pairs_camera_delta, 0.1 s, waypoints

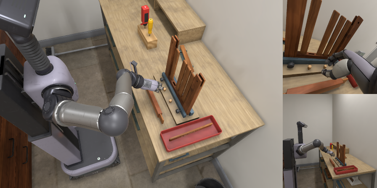R 77 -36 922, 35 20 92, 90 19 -39, 19, tips 13 23 105, 20 55 106, 6 55 105, -8 34 55. Base. Camera 877, 1 -55 -84

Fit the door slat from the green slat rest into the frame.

position x=-25 y=-40 z=+29 rotation rx=-0.7 ry=-4.0 rz=-12.9 grip=+1 thumb thumb_x=+0 thumb_y=-1 thumb_z=+0 index index_x=+0 index_y=+0 index_z=+0 middle middle_x=+0 middle_y=+0 middle_z=+0 ring ring_x=+0 ring_y=+0 ring_z=+0 | base forward=+1 left=-1 turn_left=+0.0
